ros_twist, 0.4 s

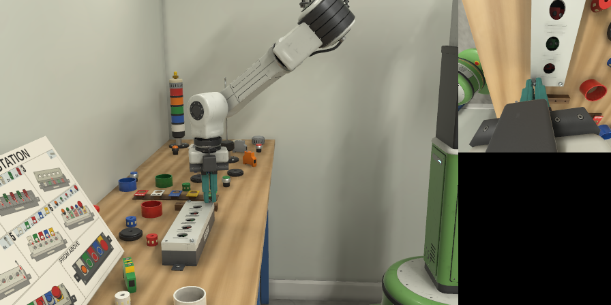R 628 303 67, 0 0 -100, 98 22 0, 8. Base. Camera 435 1451 459, 12 -97 -23, -99 -12 -3

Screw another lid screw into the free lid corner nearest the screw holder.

twist: {linear: {x: 0.002, y: 0.000, z: 0.000}, angular: {x: 0.01, y: -0.01, z: -1.98}}
gripper: {position: 0.000}
cmd_vel: {linear: {x: 0.000, y: 0.000}, angular: {z: 0.000}}
